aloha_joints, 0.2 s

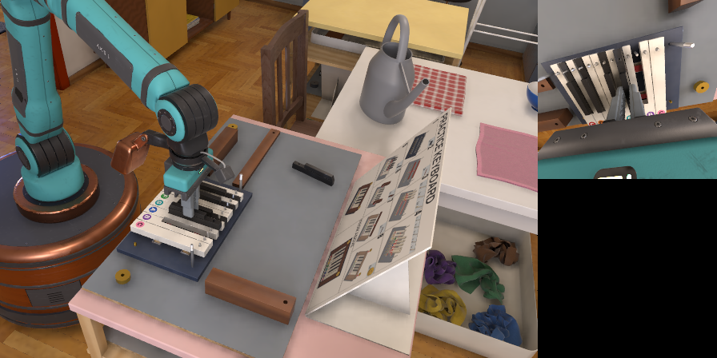R joints 14 11 95 0 74 158, 741 -175 81, 0 0 -100, 13 -99 0, 9. Camera 1153 -713 731, -32 70 -64, 88 47 8
[0.250, 0.196, 1.652, -0.004, 1.293, 2.765, 0.08]

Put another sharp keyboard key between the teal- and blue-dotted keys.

[0.251, 0.198, 1.661, -0.003, 1.282, 2.763, 0.00]
